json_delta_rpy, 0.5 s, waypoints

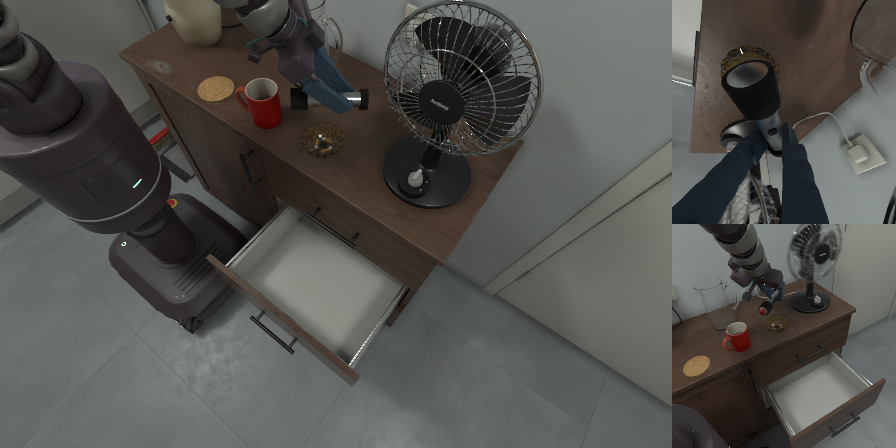R 510 421 602, 37 46 -81, -63 76 14, 29. Camera 852 -67 1109, -28 38 -88, 80 61 1

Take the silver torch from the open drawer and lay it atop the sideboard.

{"arm": {"position": {"x": 13.8, "y": 112.3, "z": -38.6}, "rotation": {"roll": 6.0, "pitch": 2.5, "yaw": 12.8}, "grip": 0.15}}
